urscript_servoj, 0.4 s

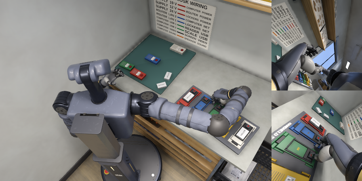R joints 72 117 -94 86 139 -70 -96, 236 -618 60, -1 -1 -100, 64 77 -1, 14, tips 16 26 125, 15 68 126, 6 43 74, -10 40 66, -22 39 60. L joints -6 12 -22 137 110 -45 19, 269 -24 281, -52 -77 38, -85 41 -34, 52, tips 15 -14 124, 21 -80 125, 4 -80 125, -12 -81 122, -27 -83 109. Torso joints 617. Base. Camera -436 -341 1154, 57 18 -80, 10 -98 -15
servoj([1.2519, 2.0344, -1.6370, 1.4954, 2.4175, -1.2293, -1.6768]) # right
rq_move(217) # right
set_thumb([0.016, 0.026, 0.125]) # right
set_index([0.015, 0.068, 0.126]) # right
set_middle([0.006, 0.043, 0.074]) # right
set_ring([-0.010, 0.040, 0.066]) # right
set_little([-0.022, 0.039, 0.060]) # right
servoj([-0.1114, 0.2117, -0.3775, 2.3908, 1.9236, -0.7839, 0.3333]) # left
rq_move(117) # left
set_thumb([0.015, -0.014, 0.124]) # left
set_index([0.021, -0.080, 0.125]) # left
set_middle([0.004, -0.080, 0.125]) # left
set_ring([-0.012, -0.081, 0.122]) # left
set_little([-0.027, -0.083, 0.109]) # left
set_torso([0.617])
set_base([0.000, 0.000, 0.0000])

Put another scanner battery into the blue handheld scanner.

servoj([1.2553, 2.0501, -1.5965, 1.4918, 2.4234, -1.2711, -1.6618]) # right
rq_move(215) # right
set_thumb([0.015, 0.025, 0.125]) # right
set_middle([0.007, 0.043, 0.073]) # right
set_little([-0.021, 0.039, 0.060]) # right
servoj([-0.1108, 0.2113, -0.3796, 2.3900, 1.9221, -0.7835, 0.3331]) # left
set_thumb([0.015, -0.013, 0.124]) # left
set_ring([-0.012, -0.080, 0.122]) # left
set_little([-0.028, -0.084, 0.110]) # left
